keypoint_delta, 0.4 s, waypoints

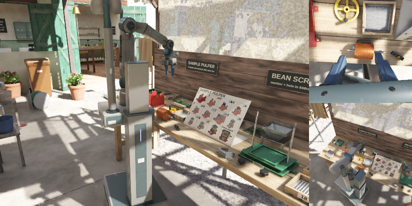R 121 303 1661, 9 100 3, 70 -4 -71, 50. Base. Camera 652, 0 31 95, 100 0 0

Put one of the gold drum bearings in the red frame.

R500500499500500501500500501 B528502584
